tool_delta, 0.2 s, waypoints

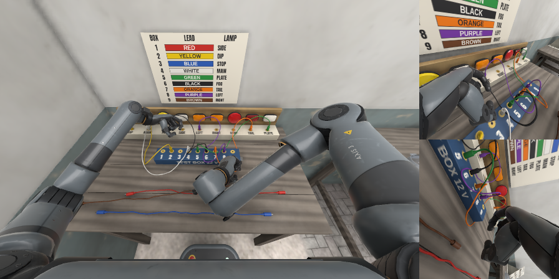R 112 533 284, 64 77 6, 6 -12 99, 11, tips 18 27 108, 26 65 109, 6 44 75, -13 40 66. L -152 486 471, 60 72 -36, -40 -12 -91, 10, tips 17 -27 108, 26 -65 109, 6 -44 75, -13 -40 67. Base. Head 0 49. Camera 630, 0 75 66, 100 0 0

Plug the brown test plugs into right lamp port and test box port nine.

R513486530497488505501t500500500i500500500m500500500r500500500 L495501538493502506499t500500500i500500500m500500499r500500500 B500500500 E501500
